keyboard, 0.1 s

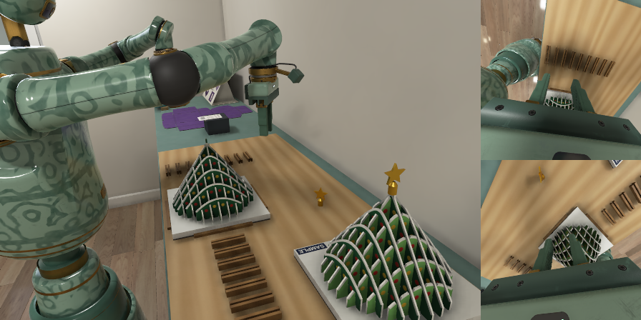R 46 238 782, -1 100 0, -33 0 -94, 30. L -252 195 1105, 0 100 0, 97 0 26, 40. Base. Camera 472, -3 38 93, 100 8 0

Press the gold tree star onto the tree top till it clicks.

R> d20 r2 s11 e4
